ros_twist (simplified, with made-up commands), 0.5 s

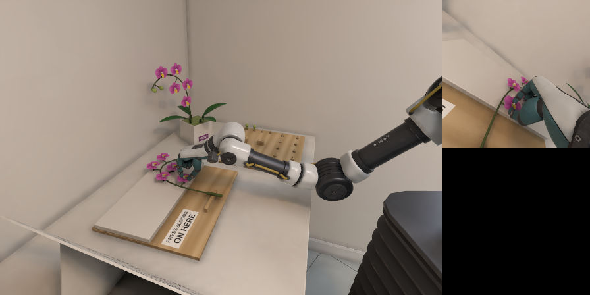R 644 -381 859, 25 -8 -96, 92 -29 26, 4, tips 16 33 124, 15 60 126, 7 44 68, -10 41 60, -21 40 55. Base. Camera 534 320 1333, -1 -89 -46, -100 0 2

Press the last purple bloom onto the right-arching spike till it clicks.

twist: {linear: {x: 0.018, y: -0.001, z: 0.013}, angular: {x: 0.00, y: 0.00, z: 0.00}}
gripper: {position: 0.000}
thumb: {thumb_x: 0.000, thumb_y: 0.000, thumb_z: 0.000}
index: {index_x: 0.000, index_y: 0.000, index_z: 0.000}
middle: {middle_x: 0.000, middle_y: 0.000, middle_z: 0.000}
ring: {ring_x: 0.000, ring_y: 0.000, ring_z: 0.000}
little: {little_x: 0.000, little_y: 0.000, little_z: 0.000}
cmd_vel: {linear: {x: 0.000, y: 0.000}, angular: {z: 0.000}}
